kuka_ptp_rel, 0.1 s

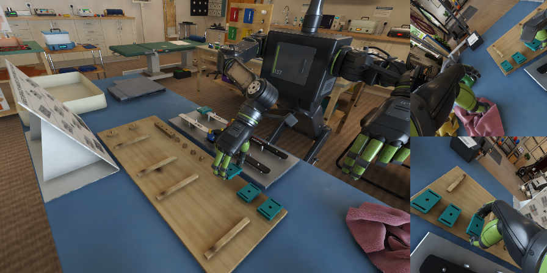R joints 87 -15 -93 50 -125 72 -109, 590 153 51, 0 -1 -100, 100 1 0, 53, tips 15 13 124, 23 81 126, 6 81 125, -10 41 57, -21 40 52. L joints 85 78 -66 107 77 -77 29, 481 393 180, -1 0 -100, -100 0 1, 71, tips 15 -4 125, 24 -89 125, 6 -90 126, -10 -40 66, -21 -39 60. Torso joints 324. Base. Camera 940 423 440, -56 -62 -55, -76 65 4

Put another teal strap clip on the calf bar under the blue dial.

R: PTP_REL {A1 1.18, A2 4.70, A3 0.27, A4 7.13, A5 0.34, A6 1.80, A7 1.71}
R: GRIP(38.6)
